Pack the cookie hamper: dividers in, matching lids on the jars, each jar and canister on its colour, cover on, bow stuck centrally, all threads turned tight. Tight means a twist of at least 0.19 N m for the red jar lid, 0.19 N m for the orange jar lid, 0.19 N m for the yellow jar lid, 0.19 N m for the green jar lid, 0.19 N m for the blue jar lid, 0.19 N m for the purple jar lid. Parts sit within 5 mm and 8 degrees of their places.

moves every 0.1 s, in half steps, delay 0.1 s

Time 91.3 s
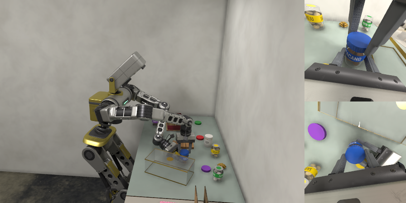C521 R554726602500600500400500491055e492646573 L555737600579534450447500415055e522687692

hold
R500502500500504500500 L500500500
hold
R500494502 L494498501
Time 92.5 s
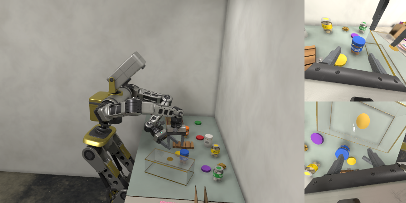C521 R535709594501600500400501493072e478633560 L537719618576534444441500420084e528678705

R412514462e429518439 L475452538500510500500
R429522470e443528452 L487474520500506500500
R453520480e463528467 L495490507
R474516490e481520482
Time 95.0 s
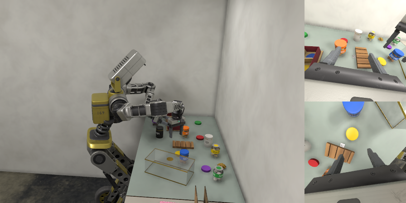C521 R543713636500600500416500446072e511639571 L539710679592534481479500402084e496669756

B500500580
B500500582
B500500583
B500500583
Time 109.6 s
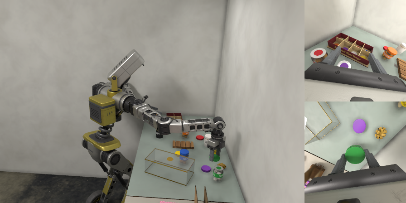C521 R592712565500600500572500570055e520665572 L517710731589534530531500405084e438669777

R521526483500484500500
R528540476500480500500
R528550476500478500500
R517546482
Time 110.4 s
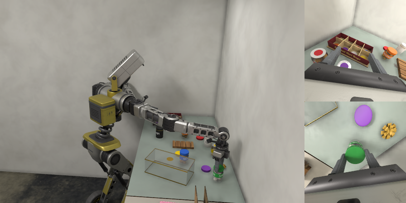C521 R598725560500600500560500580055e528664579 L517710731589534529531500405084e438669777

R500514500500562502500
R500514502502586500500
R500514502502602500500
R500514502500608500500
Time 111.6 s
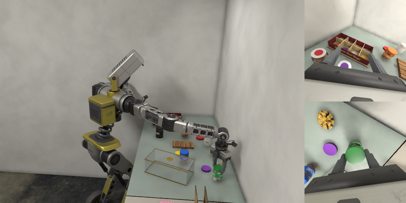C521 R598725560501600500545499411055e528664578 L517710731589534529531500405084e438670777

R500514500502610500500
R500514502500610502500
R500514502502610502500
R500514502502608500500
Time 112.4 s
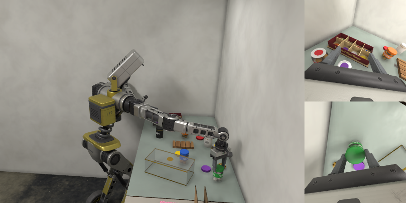C521 R598725560500600499408500461055e528664578 L517710731589534529531500405084e438670777

R500514502500610500500
R500514502500610500500
R500514500500606500500
R500514500500596500500
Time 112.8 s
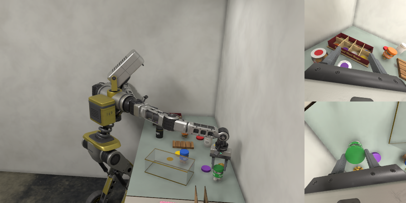C521 R598725560500600500408500540055e528664579 L517710731589534529531500405084e438670777

R500514500500578500500e498506500
R500512500500546500500e496506499
Re498502500
R500512502500504500500
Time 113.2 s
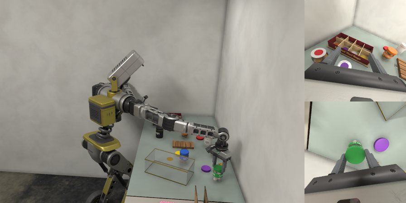C521 R598725560500600500443500582055e528664579 L517710731589534529531500405084e438670777

hold
hold
R500500500
R500484502500498502500 L499502496500502500500
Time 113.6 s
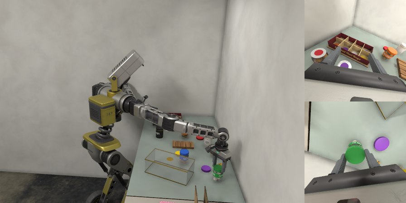C521 R598725560500600500445500583055e528664578 L517710731589534530531500405084e438670777

R492450515500484500500 L484508488500510500500
R482420530500466500500 L463522479500520500500
R469408546500438500500 L439544461500532500500
R459416565500414500500 L421564446500544500500
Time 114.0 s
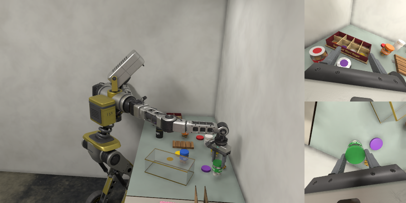C521 R596716563500600500434500575055e525663575 L513712728591534523524500403084e435671778

R451440576500400500500 L413574443500548500500
R448466582500394502500e469522479 L416574448500544500500e411558518
R448486584502392502500 L439558461500532500500e416560508
R448496586502390502500e472502484 L463536477500520500500e439540502
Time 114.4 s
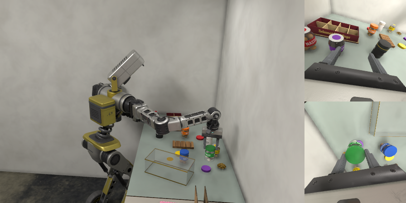C521 R586702579500600499401501513055e516665569 L495727716594534492491500400084e419680783

R448502586500390502500 L485516490500510500500e470518500
R448502586500390502500 L496504497
R448502586502390502500e491488493 L500500500
R448502586502390502500
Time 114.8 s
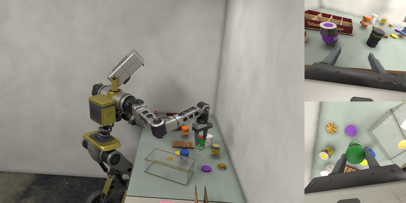C521 R574701597501600499423500436055e511665567 L490732713592534483482500402084e411685783

R448502586502390502500
R448502586500390502500
R448502586500390502500
R448502586500390502500
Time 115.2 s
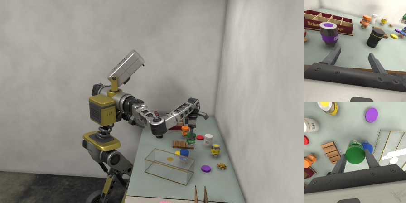C521 R563702615501600500496500400055e511663567 L490732713592534483482500402084e411685783

R448500586500390502500e536502519
R448500584500392502500e543504524
R450500584500392502500e548500531
R450500584500392502500e553496538
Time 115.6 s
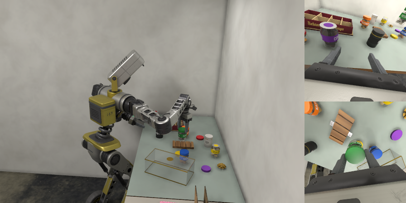C521 R551702634500600499572499430055e519663571 L490732713592534483482500402084e411685783

R448500584500392500500
R448500584500390500500
R448500584500390502500
R448500584500392502500e562490577
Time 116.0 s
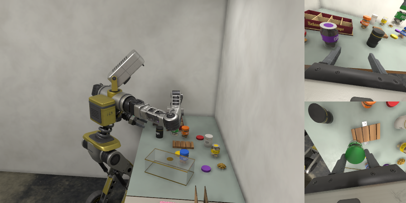C521 R539702652501600500600499506055e532662582 L490732713592534483482500402084e411685783

R448500584500392500500e558486587
R450500584500392500500e554482592
R450498584500392500500e548490602
R450498584500392500500e539490611
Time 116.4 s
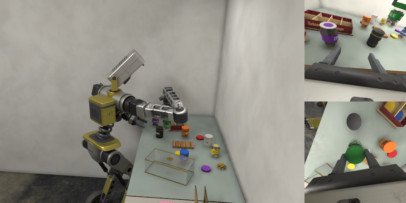C521 R528702670500600499563500578055e545659601 L490732713592534483482500402084e411686783

R448500584500392502500
R448500584500392502500
R448500582500390500500
R448502582502392500500
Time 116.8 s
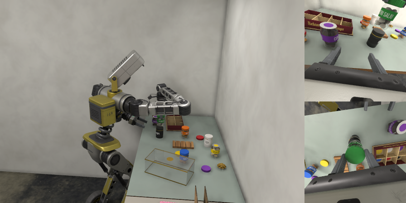C521 R516702688500600499485501599055e552658627 L490732713592534483482500402084e411686783

R448512582502396500500
R453530576500402500500e487516595
R464558557500422500500e486526569
R476578539502448500500e488536539 L502502498
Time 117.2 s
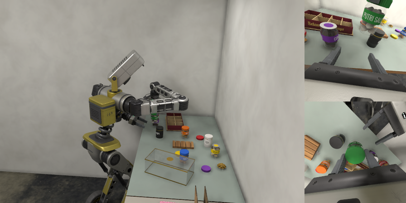C521 R505705706500600499419501559055e550660651 L490732713592534483482500402084e411685783

R489582519502472500500 L510504497e505508497
R497572506 L521506497e507514495
R500550500 L533512495
R502526498 L542516492
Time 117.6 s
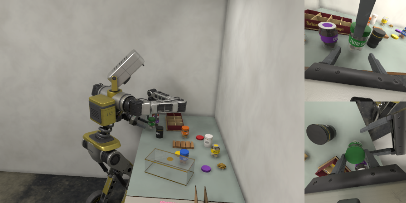C521 R502722711500600500407500536055e548668656 L493733713592534483482500402084e412687782

R502512498 L542514490
L537514493
L529512496
L521508497
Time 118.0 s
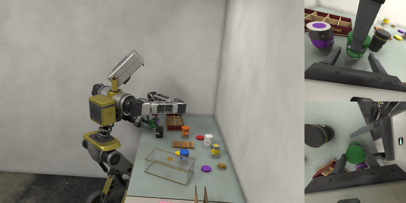C521 R502725711500600500407500537055e548670656 L501736711592534483482500402084e419690780

L510502497
L502500498
hold
hold
L500500500500500500460
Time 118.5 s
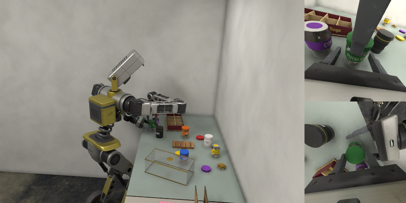C521 R502725711500600500407500537055e548670656 L504737711592534483482500402084e422690779

L500500500500500500460
L500500500500500500460
L500500500500500500490
L500500500500500500490
L500500500500500500490
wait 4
R500500500500530500500
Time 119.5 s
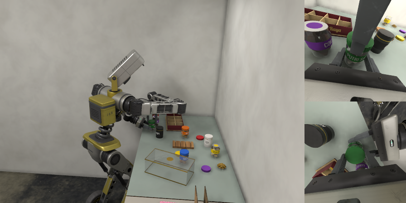C521 R502725711500600500407500537055e548670656 L504737711592534483482500402055e422690779

R500500500500564500500
R500500500500588500500
R500500500500600500500
R500500500502606500500
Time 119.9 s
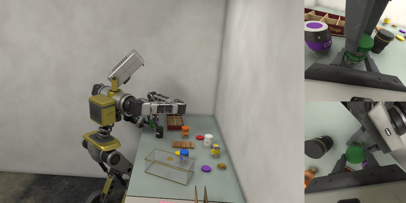C521 R502725711500600500429500571055e548671656 L504737711592534483482500402055e422690779

R500500500502608500500
R500500500502606502500e498506500
R500500500502606502500
R500500500502608500500
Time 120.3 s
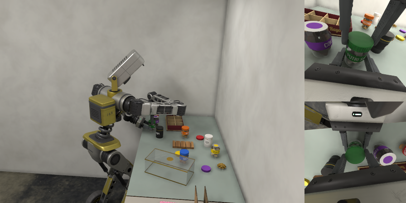C521 R502726711500600500502500600055e548673656 L504737711592534483482500402055e422690779

R500500500502608500500
R500500502502606500500e500506498
R500500502502606500500
R500500500502608500500
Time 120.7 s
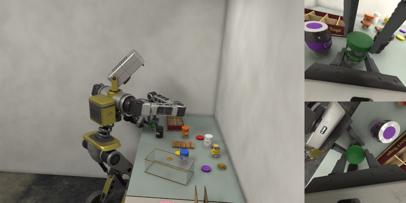C521 R502726711500600500573500568055e548675656 L504737711592534483482500402055e422690779

R500500500502608500500
R500500500502606500500e498508500
R500500500502606500500
R500500500502608500500
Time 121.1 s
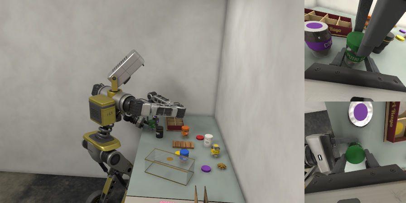C521 R502726711500600500600500494055e547678655 L504737711592534483482500402055e422690779

R500500500502608500500e498508500
R500502500502606500500
R500502500502606500500
R500502500502608500500
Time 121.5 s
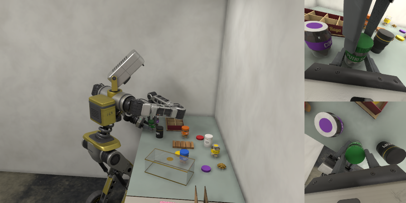C521 R502726711500600500565500424055e547680655 L504737711592534483482500402055e422690779

R500502500502606500500e498510498
R500502500502594502500
R500502502502578500500
R500500502502548500500
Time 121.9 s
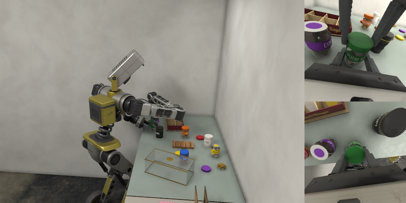C521 R502726711500600500494500400055e546682655 L504737711592534482481500402055e422690779

hold
hold
hold
R502502502500506500517 L500500502500494500529
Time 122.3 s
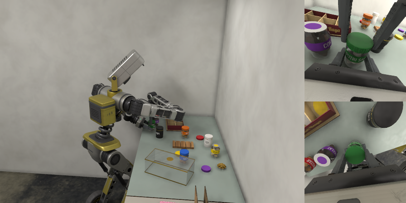C521 R501726711500600500476500403055e546683655 L504737710592534481479500402055e421689779

hold
hold
hold
R500492498 L494496501
